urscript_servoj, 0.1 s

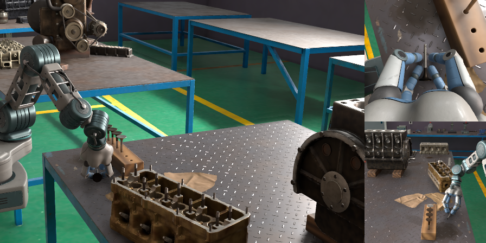R joints -49 116 29 111 -47 58 33, 407 -37 781, 18 54 -82, 49 -78 -40, 28, tips 0 -24 157, 24 0 158, 0 23 157, -23 0 157. Torso joints 453. Camera -153 -1674 1501, 45 84 -30, 88 -47 4
servoj([-0.8594, 2.0241, 0.5105, 1.9412, -0.8144, 1.0152, 0.5806])
rq_move(211)
set_thumb([0.000, -0.024, 0.157])
set_index([0.024, 0.000, 0.158])
set_middle([0.000, 0.023, 0.157])
set_ring([-0.023, 0.000, 0.157])
set_torso([0.453])

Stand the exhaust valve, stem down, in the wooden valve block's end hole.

servoj([-0.8585, 2.0247, 0.5155, 1.9395, -0.8109, 1.0138, 0.5756])
rq_move(226)
set_thumb([0.000, -0.019, 0.157])
set_index([0.018, 0.000, 0.158])
set_middle([0.000, 0.018, 0.157])
set_ring([-0.018, 0.000, 0.157])
